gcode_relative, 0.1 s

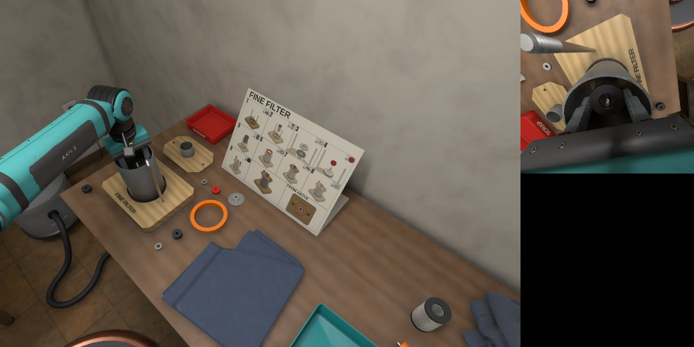R 614 191 968, 0 0 -100, -94 33 0, 56. Base. Camera 281 -432 1654, 56 33 -76, 52 -85 1

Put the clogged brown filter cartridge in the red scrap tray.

G91 G1 X-0.2 Y0.0 Z26.9 A0.0 B0.0 C0.0 S46.3
